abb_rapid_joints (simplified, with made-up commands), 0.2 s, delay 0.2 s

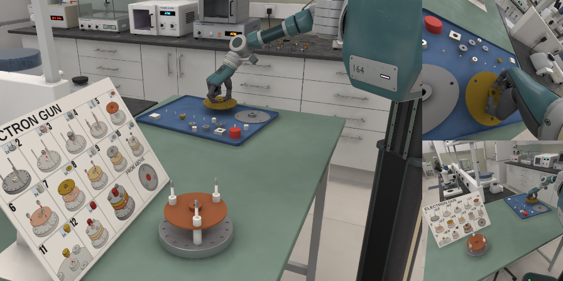R joints 95 132 -117 86 127 -47 -72, 149 -631 36, 1 -1 -100, 100 10 0, 10, tips 18 28 108, 18 62 109, 6 44 63, -10 41 57, -22 41 52. Torso joints 750. Base. Camera 805 635 523, -40 -82 -41, -90 44 -1
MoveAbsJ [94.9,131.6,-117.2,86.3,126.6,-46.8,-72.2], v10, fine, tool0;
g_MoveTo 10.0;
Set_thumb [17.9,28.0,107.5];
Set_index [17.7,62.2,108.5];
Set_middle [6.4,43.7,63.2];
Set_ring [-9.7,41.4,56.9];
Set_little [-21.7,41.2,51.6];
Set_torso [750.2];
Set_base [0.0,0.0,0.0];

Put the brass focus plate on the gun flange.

MoveAbsJ [86.9,134.2,-104.9,92.8,125.9,-50.8,-64.8], v300, fine, tool0;
g_MoveTo 0.0;
Set_thumb [17.8,38.3,101.9];
Set_index [20.4,48.1,100.3];
Set_middle [6.4,44.2,62.8];
Set_ring [-10.2,41.9,56.4];
Set_little [-21.6,42.1,50.9];
Set_base [0.1,0.1,0.0];
